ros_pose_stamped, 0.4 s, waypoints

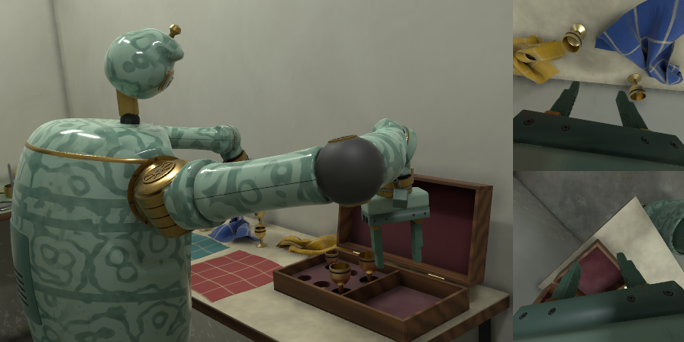R 465 -327 174, 2 -2 -100, -95 32 -2, 60. L 558 407 122, 42 0 -91, 0 100 0, 62. Base. Camera -231 -1178 586, 44 87 -21, 88 -46 -8
right_pose: {position: {x: 0.4654, y: -0.3269, z: 0.1736}, orientation: {x: -0.582, y: 0.813, z: -0.013, w: 0.001}}
right_gripper: {position: 0.0600}
left_pose: {position: {x: 0.5585, y: 0.4072, z: 0.1221}, orientation: {x: -0.001, y: 0.976, z: -0.001, w: 0.216}}
left_gripper: {position: 0.0624}
base: {forward: 0.0000, left: 0.0000, turn_left: 0.000}

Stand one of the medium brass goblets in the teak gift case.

right_pose: {position: {x: 0.4647, y: -0.3268, z: 0.1733}, orientation: {x: -0.582, y: 0.813, z: -0.013, w: 0.001}}
left_pose: {position: {x: 0.5908, y: 0.5039, z: 0.1050}, orientation: {x: -0.083, y: 0.973, z: 0.019, w: 0.216}}
base: {forward: 0.0000, left: 0.0002, turn_left: 0.000}
